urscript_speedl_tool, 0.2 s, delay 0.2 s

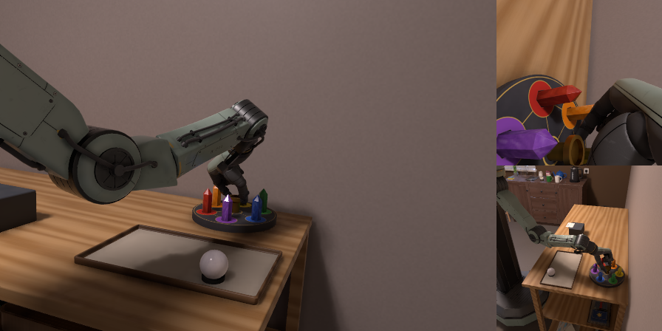R -16 234 918, 37 85 38, -72 0 69, 21, tips 19 29 148, 20 83 150, 8 54 76, -13 52 67. Base. Camera 1098, 1 16 99, 100 -7 0

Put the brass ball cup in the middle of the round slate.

speedl(in_tool([0.004, 0.000, 0.000, 0.00, 0.00, 0.00]), a=5)
rq_move(242)
set_thumb([0.000, 0.000, 0.000])
set_index([0.000, 0.000, 0.000])
set_middle([0.000, 0.000, 0.000])
set_ring([0.000, 0.000, 0.000])
set_base([0.000, 0.000, 0.00])
